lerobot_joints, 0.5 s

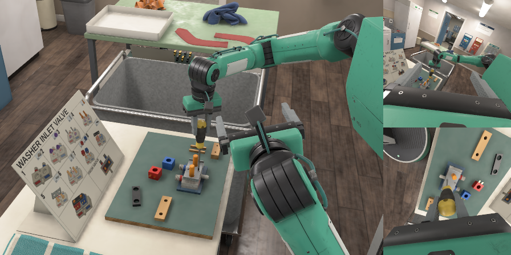R joints 29 58 -34 117 64 -102 124, 482 -356 231, 0 0 -100, 99 12 0, 31. L joints 44 22 -6 109 -66 86 -19, 518 124 595, -14 -99 -7, -97 12 21, 110. Torso joints 861. Base. Camera 786 742 1028, -20 -80 -57, -98 22 4
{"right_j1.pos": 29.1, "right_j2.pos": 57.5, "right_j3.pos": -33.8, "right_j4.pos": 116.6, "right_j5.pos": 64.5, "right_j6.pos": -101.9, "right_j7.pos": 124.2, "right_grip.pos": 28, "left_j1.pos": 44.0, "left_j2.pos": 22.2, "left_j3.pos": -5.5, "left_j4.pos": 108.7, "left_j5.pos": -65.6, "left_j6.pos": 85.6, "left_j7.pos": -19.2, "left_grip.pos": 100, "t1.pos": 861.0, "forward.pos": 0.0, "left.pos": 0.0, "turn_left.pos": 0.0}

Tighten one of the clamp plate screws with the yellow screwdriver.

{"right_j1.pos": 27.7, "right_j2.pos": 56.5, "right_j3.pos": -31.9, "right_j4.pos": 116.6, "right_j5.pos": 63.6, "right_j6.pos": -102.8, "right_j7.pos": 136.8, "right_grip.pos": 20, "left_j1.pos": 44.1, "left_j2.pos": 22.2, "left_j3.pos": -5.6, "left_j4.pos": 108.7, "left_j5.pos": -65.6, "left_j6.pos": 85.6, "left_j7.pos": -19.2, "left_grip.pos": 100, "t1.pos": 860.8, "forward.pos": 0.0, "left.pos": -0.1, "turn_left.pos": 0.0}
